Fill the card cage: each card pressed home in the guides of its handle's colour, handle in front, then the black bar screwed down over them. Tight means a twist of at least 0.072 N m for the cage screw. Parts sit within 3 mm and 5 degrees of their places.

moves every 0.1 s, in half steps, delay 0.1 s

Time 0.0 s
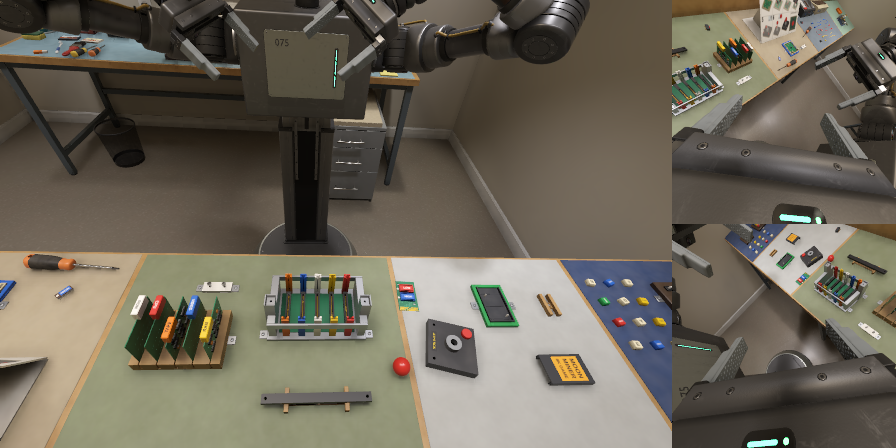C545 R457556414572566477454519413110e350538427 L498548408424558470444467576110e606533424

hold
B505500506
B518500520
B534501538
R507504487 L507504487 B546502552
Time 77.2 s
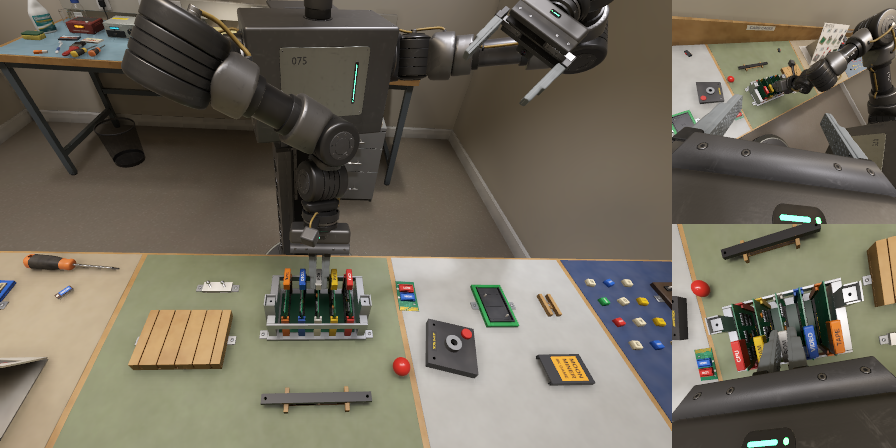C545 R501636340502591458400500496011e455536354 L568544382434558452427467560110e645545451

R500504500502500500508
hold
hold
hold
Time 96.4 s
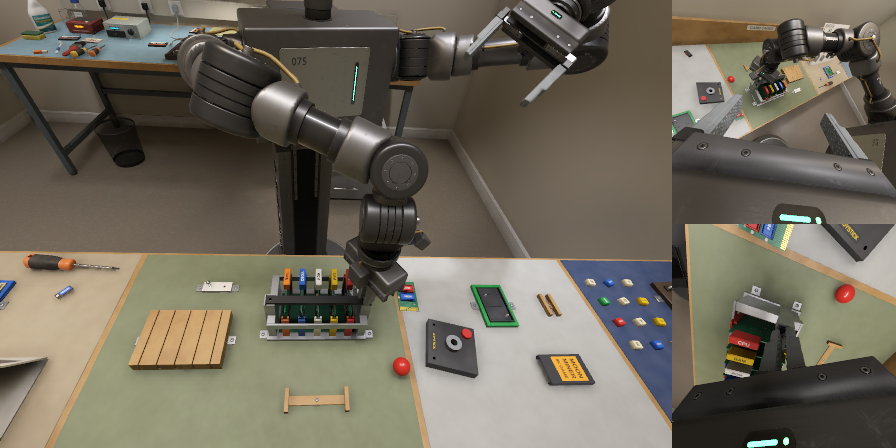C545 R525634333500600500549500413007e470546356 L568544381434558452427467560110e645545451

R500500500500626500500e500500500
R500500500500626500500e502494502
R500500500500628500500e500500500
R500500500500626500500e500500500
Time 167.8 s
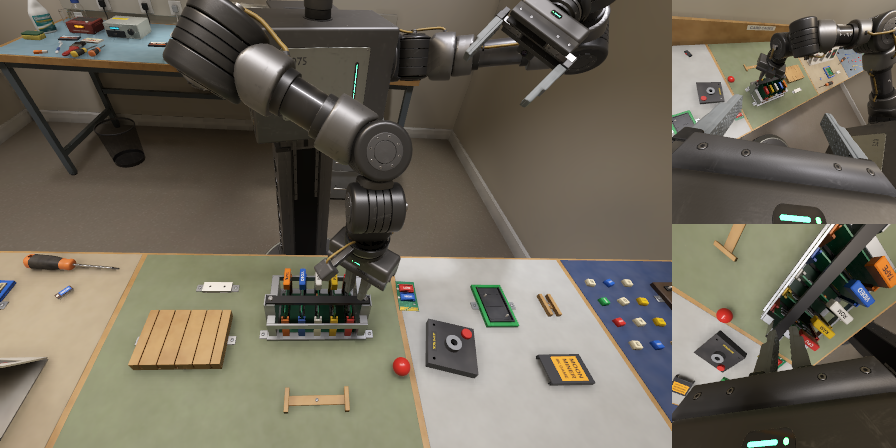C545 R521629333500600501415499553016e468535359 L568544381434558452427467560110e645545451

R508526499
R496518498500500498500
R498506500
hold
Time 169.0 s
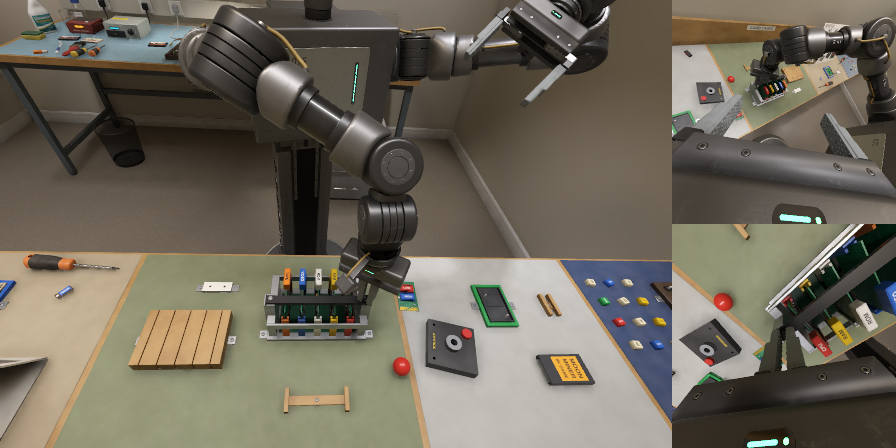C545 R525634333500600500410500544007e472538359 L568544381434558452427467560110e645545451

R500500500500524500500
R500500500500544500500
R500500500500558500500e496508496
R500500500500556500500
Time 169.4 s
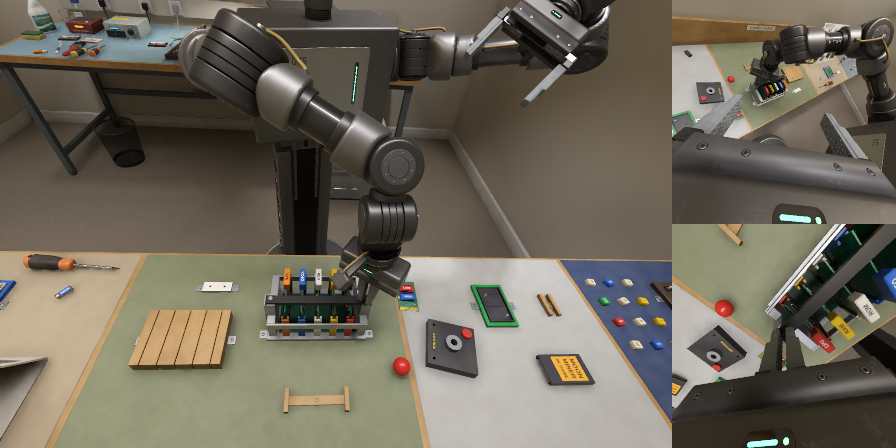C545 R525634333500600500418500557007e472539358 L568544381434558452427467560110e645545451

R500500500500544500500
R500500500500530500500
R500500500500522500500
R500500500500520500500
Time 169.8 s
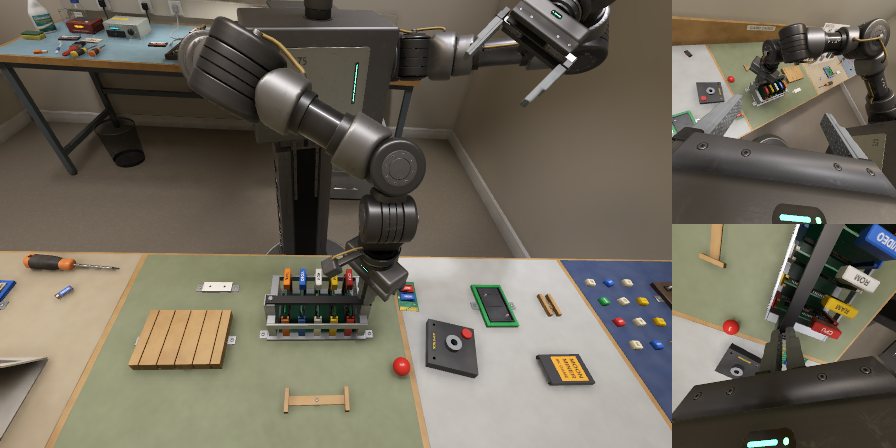C545 R525634333500600500442500581007e471541358 L568544381434558452427467560110e645545451

R500500500500520500500
R500500500500520500500
R500500500500520500500
R500500500500520500500
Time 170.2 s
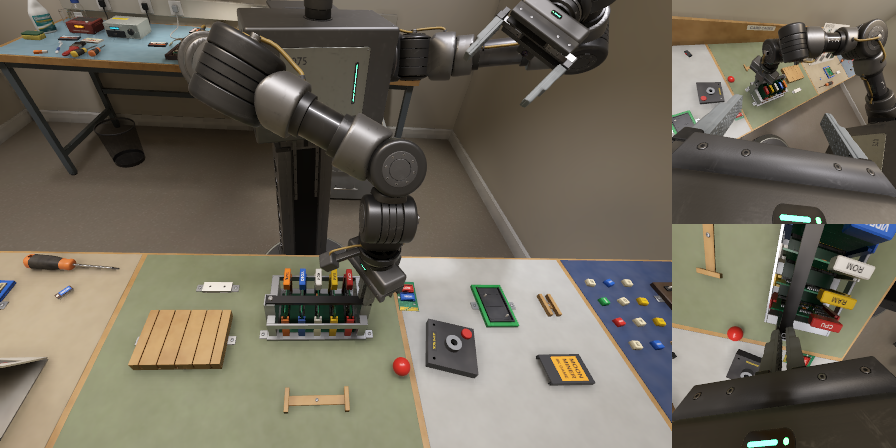C545 R525634333500600500452500588007e471542357 L568544381434558452427467560110e645545451

R500500500500520500500
R500500500500520500500
R500500500500520500500
R500500500500520500500
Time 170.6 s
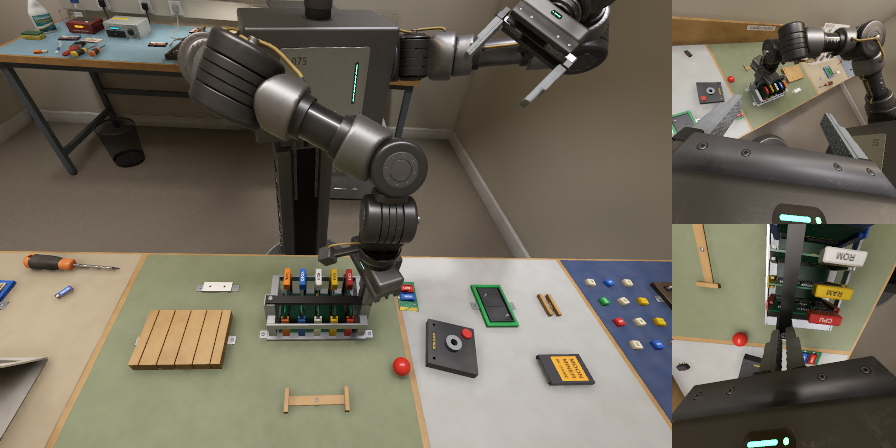C545 R525634333500600500465500594007e471543357 L568544381434558452427467560110e645545451

R500500500500520500500
R500500500500520498500
R498500500500520498500
R498500500500520500500
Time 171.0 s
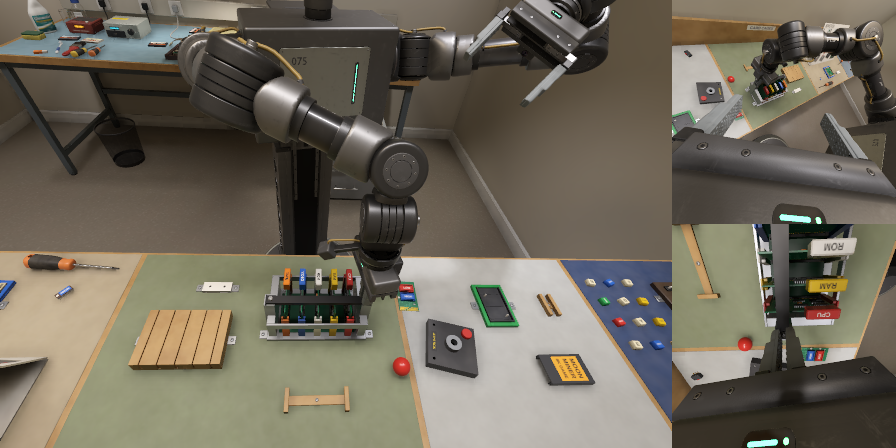C545 R525634333500600500478500598007e471544356 L568544381434558452427467560110e645545451

R498500500500520502500
R500500500500522500500
R500500500500534500500
R500500500500544500500
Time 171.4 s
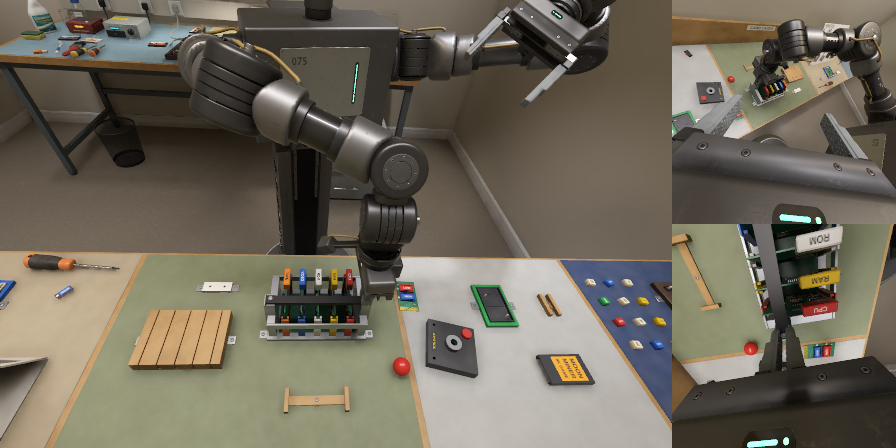C545 R525634333500600500493500600007e470545356 L568544381434558452427467560110e645545451

R500500500500534500500
hold
R500500500500498500500
hold
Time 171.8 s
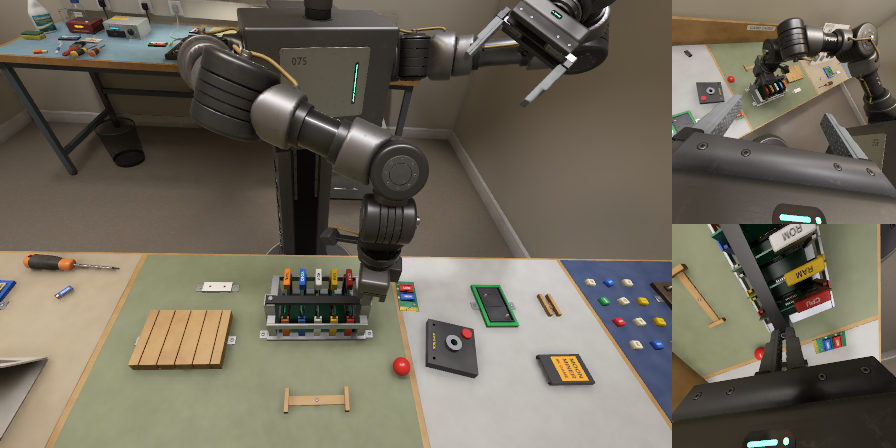C545 R525634333500600500514500599007e470547355 L568544381434558452427467560110e645545451

hold
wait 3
R500500500500500500510
R500500500500500500508
hold
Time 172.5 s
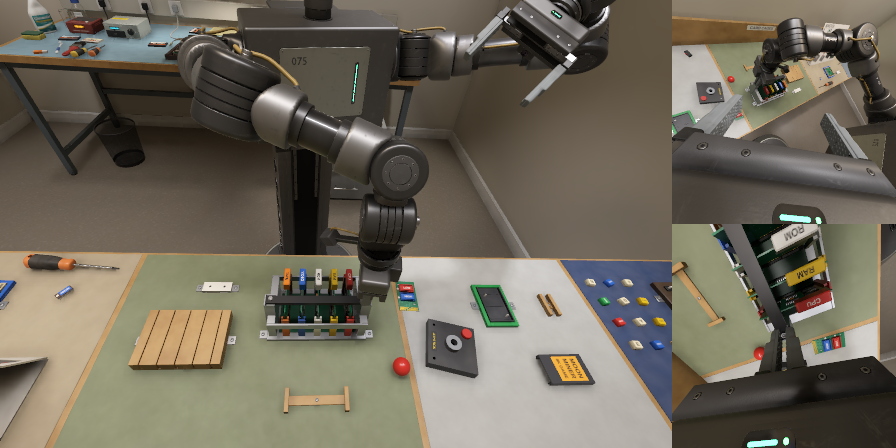C545 R525634333500600500512500599007e470547356 L568544381434558452427467560110e645545451

hold
hold
hold
R500486500e500484504
R498470500500500500503e499468508
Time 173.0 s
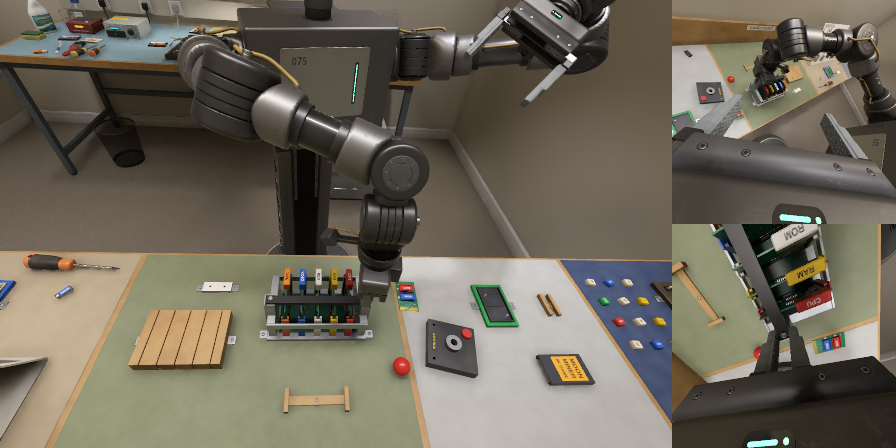C545 R525634333500600500512500599015e470547356 L568544381434558452427467560110e645545451

R494448499498496500500e491454509
R488436497496490498510e479446508
R479432490492480495500e462444503
R467440485488472495508
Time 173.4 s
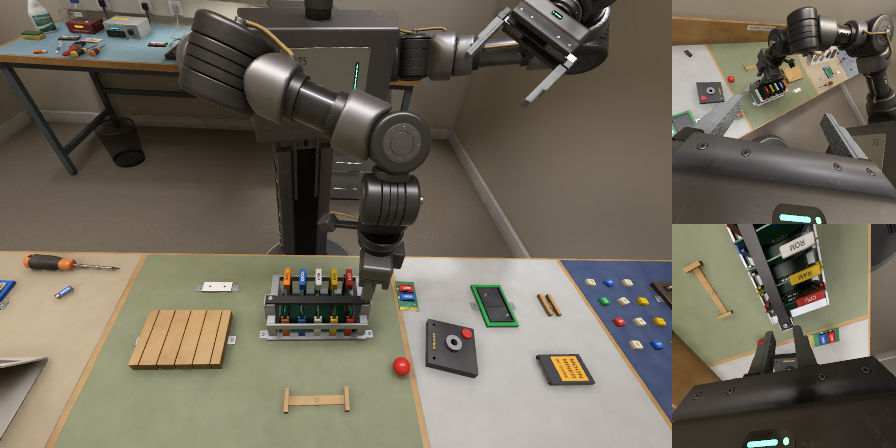C545 R523621332501600497505503600025e466536357 L568544381434558452428467560110e645545451

R462450481486468495500
R460460480486466497507
R462464481484466497500
R464464481484466497508
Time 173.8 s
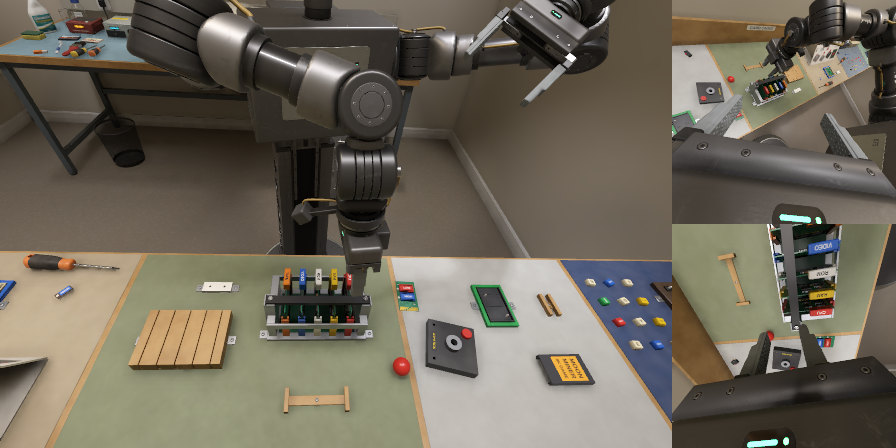C545 R515612328506599488482513597040e454528357 L568544381434558453428467560110e645545451

R463464483484466499500
R461466483484468501507
R462466481484468501500
R462466481484466501508
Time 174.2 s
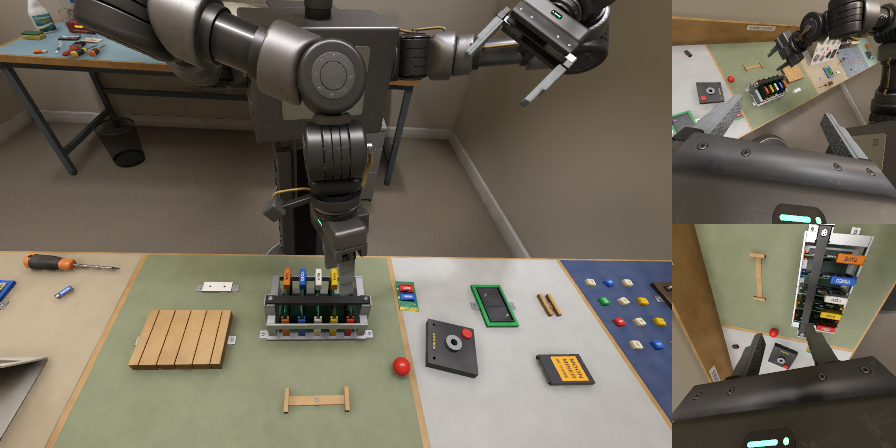C545 R508606324510597479463523590055e446523357 L568544381434558452428467560110e645545451

R464464481484468501500e447470513
R463466483484470503505
R467470485484474503500
R473474488486476501500
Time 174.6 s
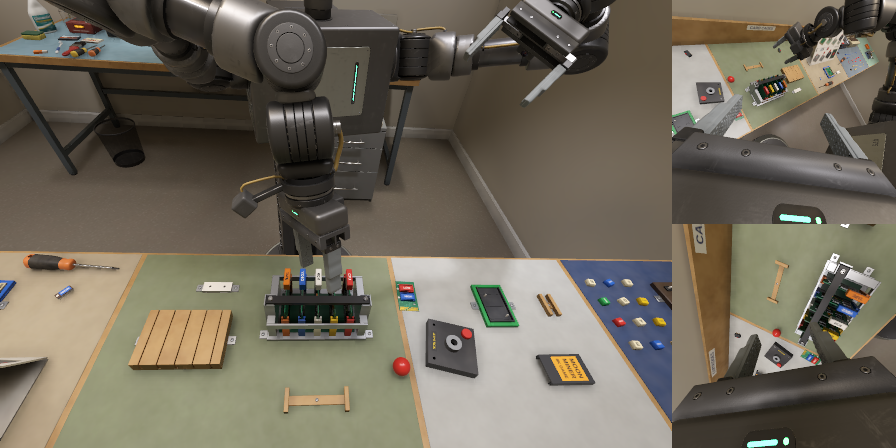C545 R501599321515595471443532576068e435517359 L568544381434558453428467560110e645545451

R483482490490484501500
R489490493494490501500
R494496495
hold
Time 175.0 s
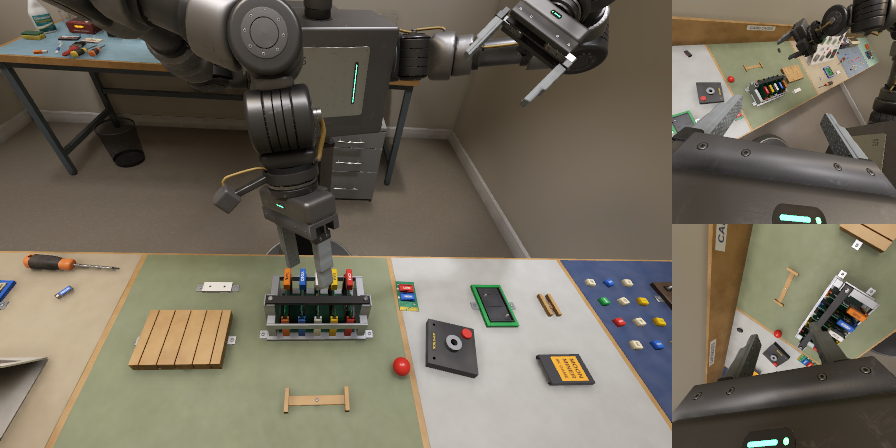C545 R497596319518593467435536567068e429515361 L568544381434558452427467560110e645545451

hold
hold
hold
hold
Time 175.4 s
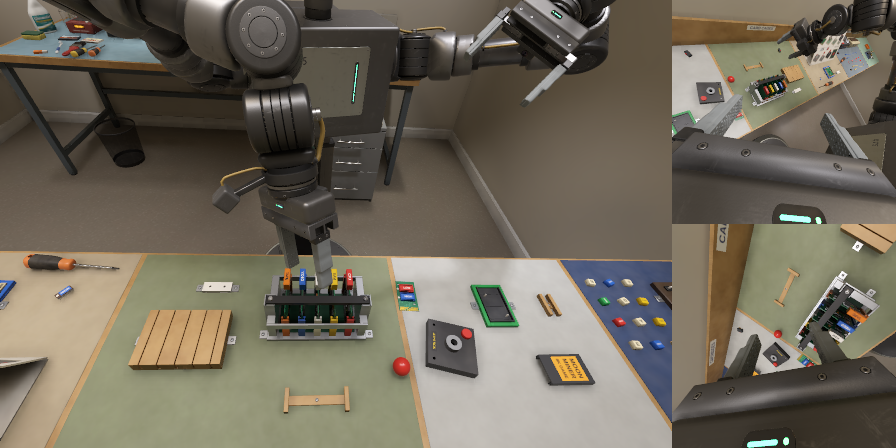C545 R497596319518593467435536567068e428515361 L568544381434558452427467560110e645545451

hold
hold
hold
hold
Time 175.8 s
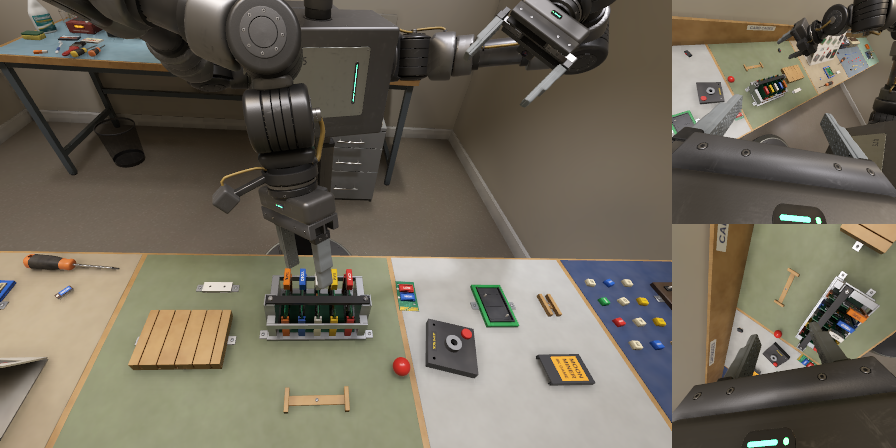C545 R497596319518593467436536567068e429515361 L568544381434558452427467560110e645545451

done
